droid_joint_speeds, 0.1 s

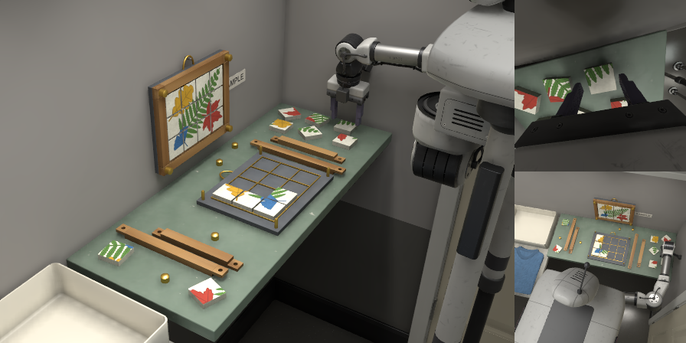R joints 87 98 -95 91 -90 84 -91, 656 -400 40, 2 -13 -99, -100 -8 -1, 66. Torso joints 615. Base. Camera -57 1033 827, 50 -69 -53, -81 -59 2

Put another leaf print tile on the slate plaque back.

[0.00, -0.05, -0.06, 0.01, -0.05, -0.06, 0.02, 0.40, 0.000, 0.000, 0.000, 0.00]
